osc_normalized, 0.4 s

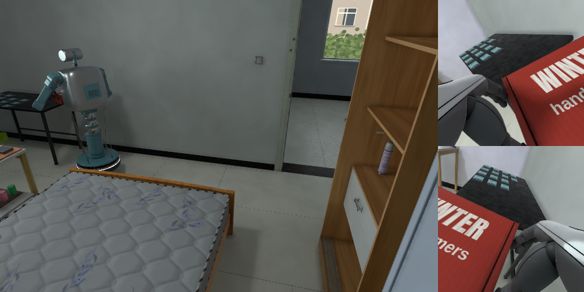R 418 -134 231, 1 33 -94, 100 -2 0, 77, tips 12 2 125, 19 93 125, 4 95 126. L 408 117 229, 3 -30 -95, -99 -11 0, 78, tips 12 -1 124, 19 -94 126, 4 -95 125. Base. Camera -2767 1551 1118, 51 -74 -44, -82 -57 1

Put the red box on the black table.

[0.000, 0.000, 0.000, 0.000, 0.000, 0.000, -0.69, 0.000, 0.000, 0.000, 0.000, 0.000, 0.000, 0.000, 0.000, 0.000, 0.000, 0.000, 0.000, 0.000, 0.000, 0.000, -0.69, 0.000, 0.000, 0.000, 0.000, 0.000, 0.000, 0.000, 0.000, 0.000, 0.684, 0.232, 0.008]
